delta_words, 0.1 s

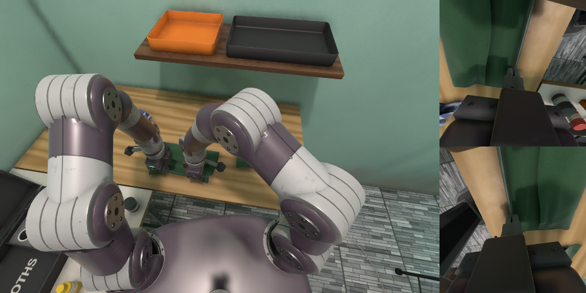R -78 674 315, -1 100 0, 17 0 99, 2. L -216 674 345, 0 100 -1, -17 -1 -99, 2. Base. Head -6 56. Camera 1461, 0 83 56, 100 0 0

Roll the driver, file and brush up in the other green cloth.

R right 2 up 14 away 10 tipaway 0 close 2 L right 1 up 14 away 11 open 1 B500500500 E501500
